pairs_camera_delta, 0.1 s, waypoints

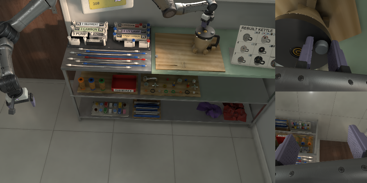R -589 68 1290, -2 60 80, -97 20 -17, 94. L 522 -522 1944, -3 60 80, 66 -59 46, 30. Base. Camera 1456, 2 -59 -80

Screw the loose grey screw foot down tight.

R: position x=+0 y=+0 z=+0 | L: position x=+0 y=+0 z=+0 rotation rx=+0.3 ry=-1.8 rz=-2.6 grip=-10 | base forward=+0 left=+0 turn_left=+0.0
